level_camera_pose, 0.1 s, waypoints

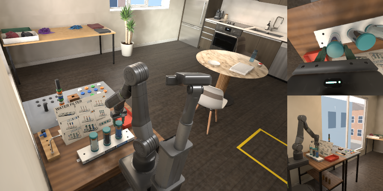R -111 946 1013, 0 100 0, -86 0 -50, 57. Base. Camera 1141, 4 56 83, 100 -8 0
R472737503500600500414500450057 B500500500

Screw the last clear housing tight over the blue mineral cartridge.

R472738503500600500414500450045
